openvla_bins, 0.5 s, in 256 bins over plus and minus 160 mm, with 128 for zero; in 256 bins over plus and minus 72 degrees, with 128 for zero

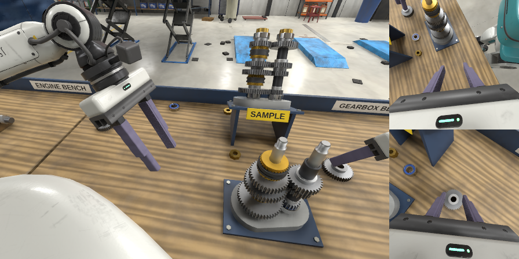R 419 81 524, -14 41 90, 95 -20 24, 54. L -70 51 398, 43 79 44, -39 60 -70, 58. Base. Head 40 40. Camera 454, 0 -76 -65

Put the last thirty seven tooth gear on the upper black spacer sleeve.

128 128 128 128 128 128 107 109 133 135 128 128 128 116 128 128 128 128 128
